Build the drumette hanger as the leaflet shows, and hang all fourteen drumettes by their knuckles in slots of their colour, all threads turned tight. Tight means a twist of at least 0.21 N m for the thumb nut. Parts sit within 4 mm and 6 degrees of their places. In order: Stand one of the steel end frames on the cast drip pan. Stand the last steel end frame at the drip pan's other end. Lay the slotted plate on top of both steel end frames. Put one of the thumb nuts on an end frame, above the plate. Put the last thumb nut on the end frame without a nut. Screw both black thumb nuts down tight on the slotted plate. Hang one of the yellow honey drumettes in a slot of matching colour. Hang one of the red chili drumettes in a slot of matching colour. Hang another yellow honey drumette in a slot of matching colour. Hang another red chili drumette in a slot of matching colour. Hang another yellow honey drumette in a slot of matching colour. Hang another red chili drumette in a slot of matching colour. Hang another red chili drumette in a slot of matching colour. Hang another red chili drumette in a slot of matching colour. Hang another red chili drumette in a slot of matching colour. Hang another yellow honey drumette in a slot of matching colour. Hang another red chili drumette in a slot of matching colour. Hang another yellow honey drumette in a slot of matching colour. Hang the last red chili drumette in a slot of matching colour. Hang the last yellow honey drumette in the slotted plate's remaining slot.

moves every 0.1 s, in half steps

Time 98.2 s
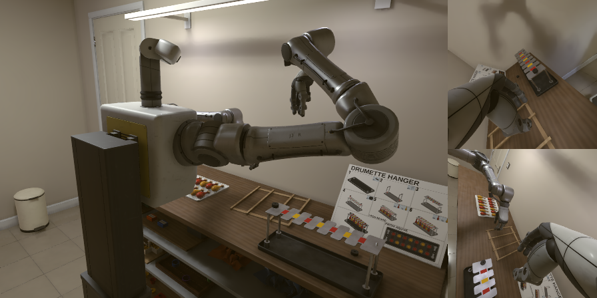C515 R566533494506600497496503600035t514525634i526576635m507577635r489544571e577530399 L528601560500600499424500565035t514475634i526424636m506423635r489456571e430556614

R576596493491490495500i500501500
R572600493492490497500
R568600496492488497500
R564602498493486495500
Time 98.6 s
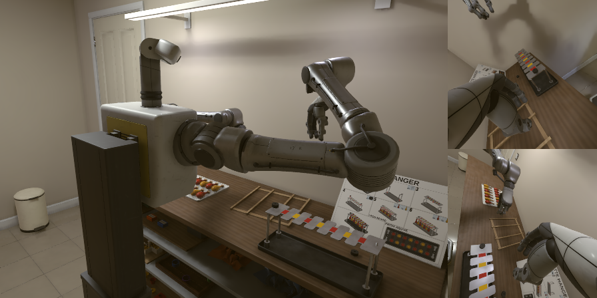C515 R582553492508599492488509599036t514525634i526577635m507576635r489544571e577544397 L528601561500600499424500565035t514475634i526424636m506423635r489456571e430556614

R562604500495486494500e503574510
R558608501496486496500
R556610503496484498500
R555610503498482498500
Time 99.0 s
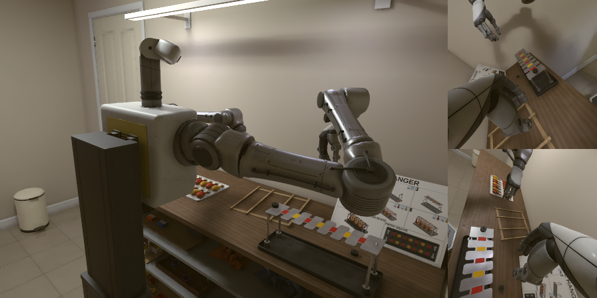C515 R595575492511599490478512597036t514525634i526577635m507576635r489544571e577558397 L528601561500600499424500565035t514475634i526424636m506423635r489456571e430556614

R553610505498482498500
R551610505500480498500
R551610505500478500500
R551612503502476502500
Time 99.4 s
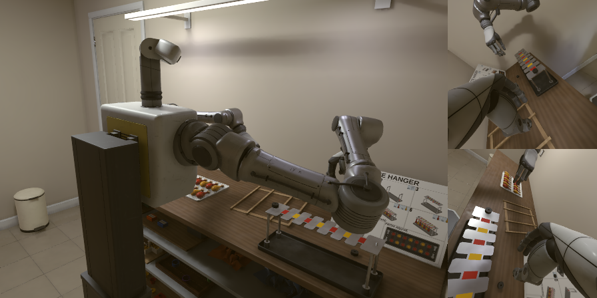C515 R607598492512599491464513592036t514525634i526577635m507576635r489544571e576570400 L528601561500600499424500565035t514475634i526424636m506423635r489456571e430556614

R551612503502474504500
R551612503504472504500
R549612504505470506500
R549612504505470508500
